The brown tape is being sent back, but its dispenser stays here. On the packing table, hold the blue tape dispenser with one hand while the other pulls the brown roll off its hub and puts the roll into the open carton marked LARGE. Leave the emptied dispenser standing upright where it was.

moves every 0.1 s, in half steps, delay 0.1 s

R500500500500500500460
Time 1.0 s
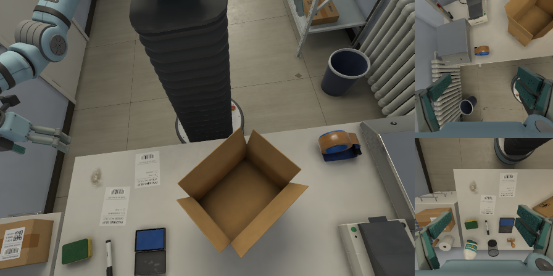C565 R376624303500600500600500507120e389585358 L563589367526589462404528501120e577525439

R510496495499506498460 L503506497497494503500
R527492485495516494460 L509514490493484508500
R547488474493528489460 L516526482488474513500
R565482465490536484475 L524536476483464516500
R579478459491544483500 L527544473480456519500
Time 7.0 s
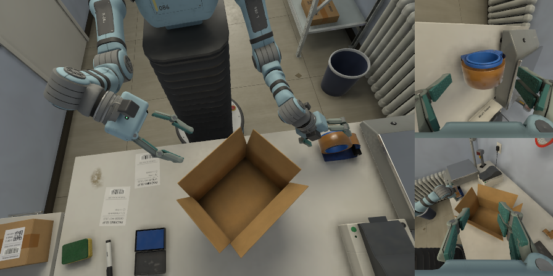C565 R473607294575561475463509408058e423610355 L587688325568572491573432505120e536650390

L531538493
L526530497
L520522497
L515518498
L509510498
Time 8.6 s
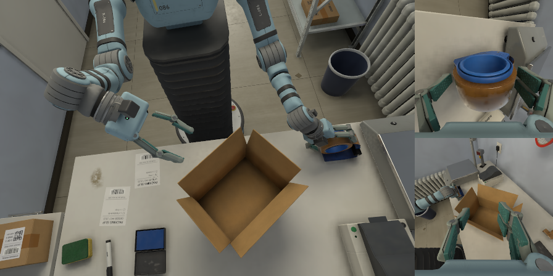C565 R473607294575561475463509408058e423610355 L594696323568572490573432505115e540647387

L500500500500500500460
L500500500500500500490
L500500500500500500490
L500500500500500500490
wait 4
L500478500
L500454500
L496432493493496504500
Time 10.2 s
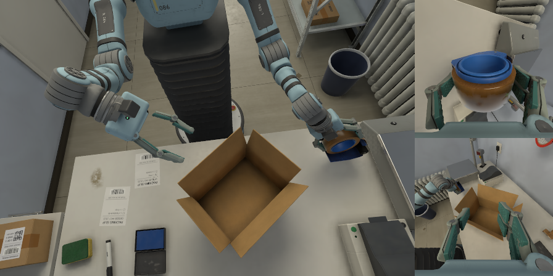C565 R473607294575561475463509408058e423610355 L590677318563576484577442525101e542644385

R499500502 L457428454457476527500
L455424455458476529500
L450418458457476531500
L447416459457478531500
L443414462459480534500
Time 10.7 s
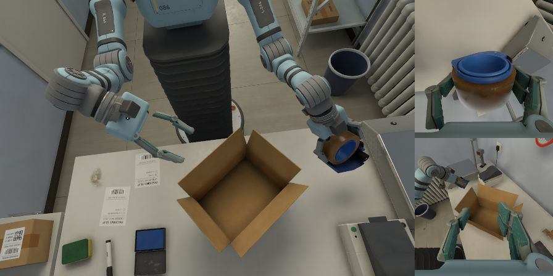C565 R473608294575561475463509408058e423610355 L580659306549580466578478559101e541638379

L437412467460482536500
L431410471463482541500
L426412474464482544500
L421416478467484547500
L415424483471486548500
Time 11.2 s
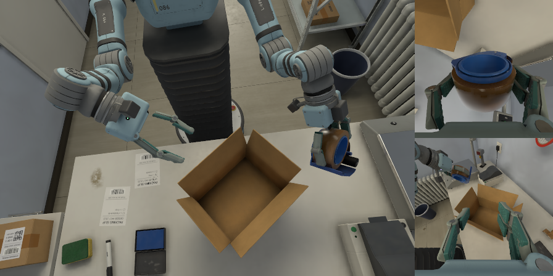C565 R474608294575561475463509408058e423610355 L563637297531578445565525572101e539632374

L410434488476490551500
L405448490482492553500
L403464496490492555500
L400480499495494557500
L397492503501496559500
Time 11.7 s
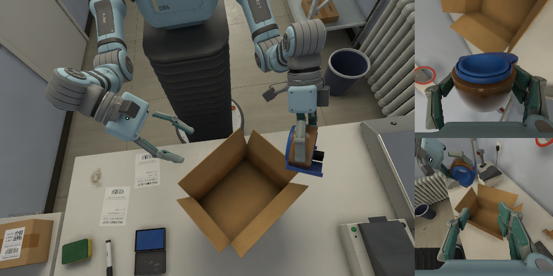C565 R473608294575561475463509408058e423610355 L541623294504574433537561570101e535627370

L398502505506498556500
L397506509511498555500
L396504513514500557500
L397500517517500555500
L404496519517500549500
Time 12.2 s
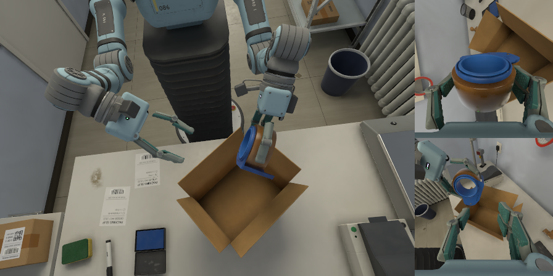C565 R473608294575561475463509408058e423610355 L517623295473572436505568573101e529629369

L420492518515500540500
L439490515512502531500
L466492511507502519500
L486496504
L498498501
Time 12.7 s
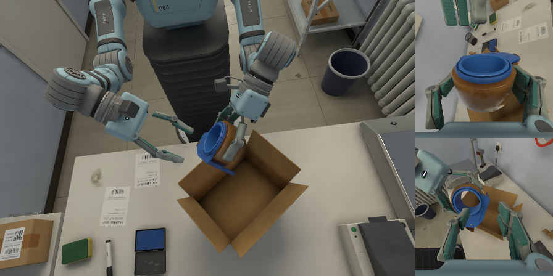C565 R473608294575561475463509408058e423610355 L496622298448565444482555581101e523630369

hold
hold
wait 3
L499496502
hold
hold
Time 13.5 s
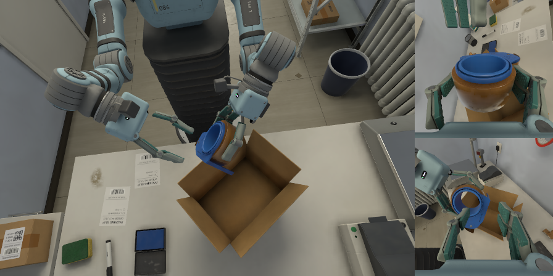C565 R473608294575561475463509408058e423610355 L496622298448565444481555581101e523630369

hold
R506508500509506498500
R513520498516512494500
R520532496524518490500
R525536495526520489500
R534538491521516492500
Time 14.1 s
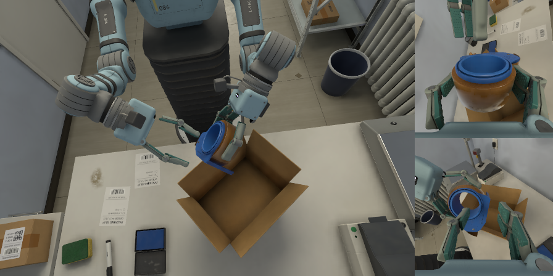C565 R476612293576561476456520412058e425611355 L496622298448565444481555581101e523630369

R538540491514510496500
R536532490
R531524493
R525518493
R521516494500502500500
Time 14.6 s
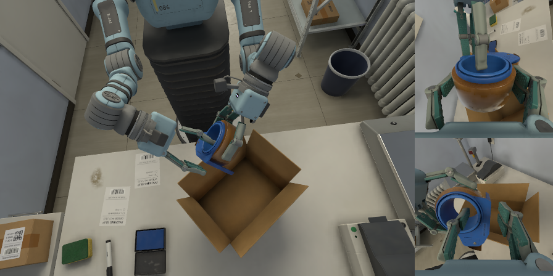C565 R485620291576561477451531419058e430612357 L496622298448565444481555581101e523630369

R514510496
hold
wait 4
R499498502
hold
hold
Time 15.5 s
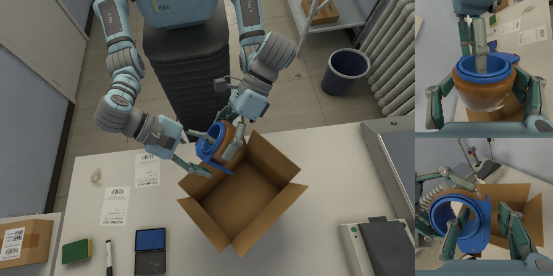C565 R488623290576561477450531419058e431612357 L496622298448565444481555581101e523630369

hold
R499498502500500500460
R498498501500500500460
R499500502500500500460
R499500502498500499460
R500500500498500499474
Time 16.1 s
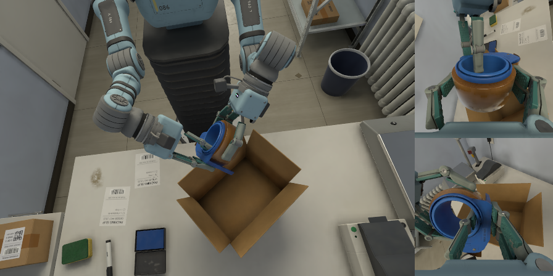C565 R488623290576561477450531419025e431612357 L496622298448565444481555581101e523630369

hold
hold
R499498502 L499498502
hold
R499500502500500500500
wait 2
R500498500 L507504498
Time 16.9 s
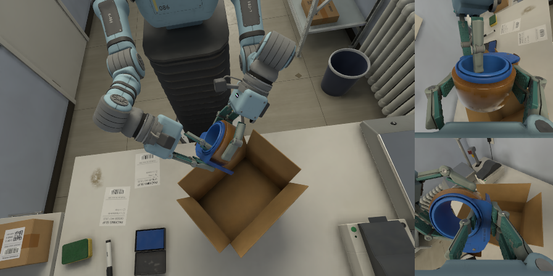C565 R487623290576561477450531419025e431612357 L496622298448565444481555581101e523630369

L516510496
L523516494
L527520493
L525520493
L528522492
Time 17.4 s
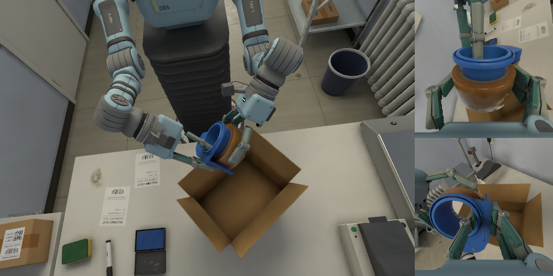C565 R488623290576561477450531419025e431612357 L500625297447564445481555581101e526631370

L538528491
L545534488
L545534488
L536528490
L520516496
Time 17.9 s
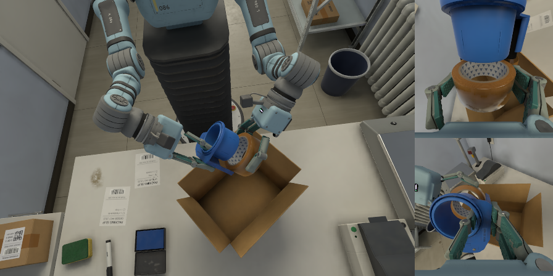C565 R488623290576561477450531419025e431612357 L510633294447564445481555582101e534633373

hold
L499498502
hold
R498498499499502502500 L500498500499500498500
R488498490496508505500 L498498499497506491500
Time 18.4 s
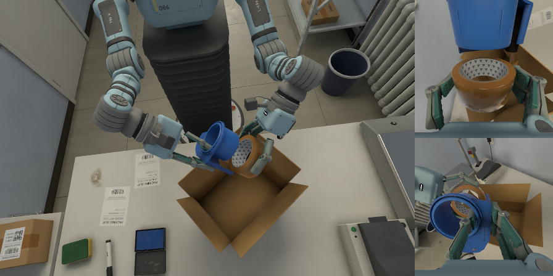C565 R487623290576561476450531419025e431612357 L512635293448565444481555581101e536633374

R473498479494514513500 L496500501493516481500
R456498466490522518500 L496500501488524471500
R447498455487528523500 L494500498484530464500
R437498446483534528500 L494498498483534459500
R434496443482536532500 L494500498481536459500
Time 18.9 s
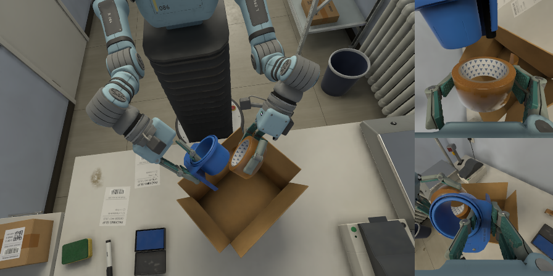C565 R480623283564567462436519425025e431612357 L511635293452570447505563578101e533631371

R435494445483536530500 L494500498481538459500
R442494451485532529500 L494500498483538459500
R451494460487528523500 L496498499483540459500
R463496470489522517500 L496498499483540459500
R479496485493512510500 L495498496482542461500
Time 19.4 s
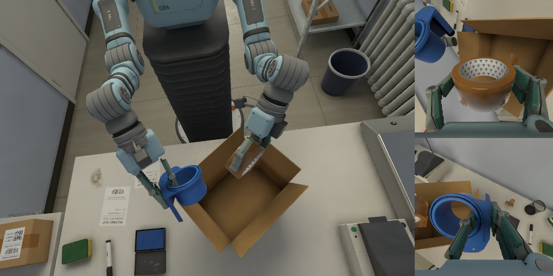C565 R464622269530572438416490447025e432608357 L510635292463579450558561554101e527627368

R493498496 L495500496482542461500
L496498499482544461500
L496498499482544461500
L497498497484544464500
L497498497484544464500
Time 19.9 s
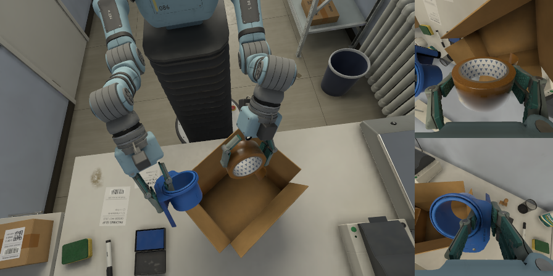C565 R462622267526572435414486450025e433607357 L509635291472583451590540517101e522625367

L497498497484544464500
L497496497486544464500
L497496497486544464500
L499496498486546464500
L499496496486546464500
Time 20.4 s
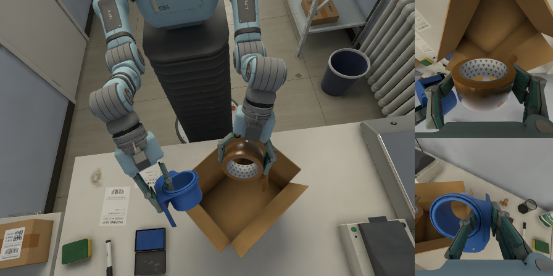C565 R462622267526572435414486450025e433607357 L508635290479584450596508474101e518624366

L497496495486546464500
L497496495486546464500
L497498497488548465500
L499498498487548467500
L499496498487546467500
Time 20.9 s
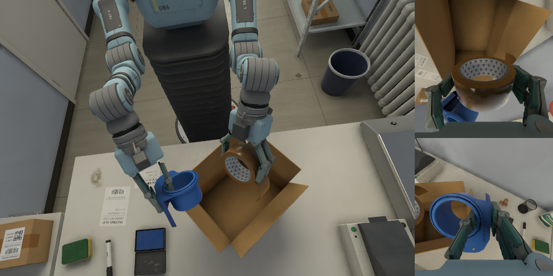C565 R462622267526572435414486450025e433607357 L508635288484584448574475438101e515624366

L499496496488546465500
L497496495488548465500
L497496495487546467500
L497496497487546467500
L499496498487546467500
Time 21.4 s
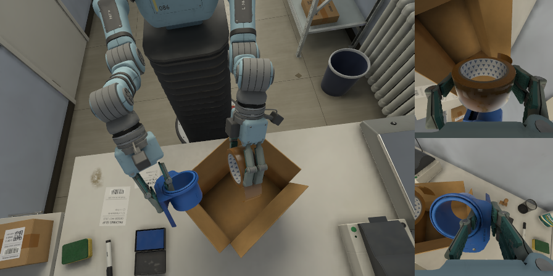C565 R462622267526572435414486450025e433607357 L507634287487582445532450419101e514624366

L499498498488542469500
L499498498492534477500
L499498498495524482500
L500498500497514489500
L500498500497506495500
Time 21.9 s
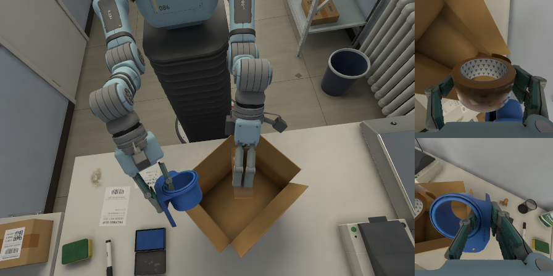C565 R462622267526572435414486450025e433607357 L507634286488581443496442419101e513625366

L499498502498502499500
L499498502
hold
hold
hold
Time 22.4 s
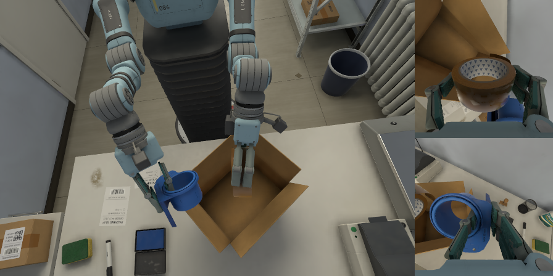C565 R462622267526572435414486450025e433607357 L507634286488581442492441420101e513625366

L499520502502500499500
L499544502504502499500
L499570502504502499500
L499586502507500498500
L499602502509500498500
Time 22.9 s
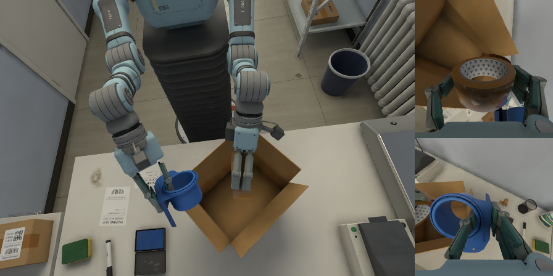C565 R462622267526572435414486450025e433607357 L507645286488582445491444418101e513628368

L499606502509500498500
L498608499506500500500
L499610496504500499500
L498608491502500501500
L500604492
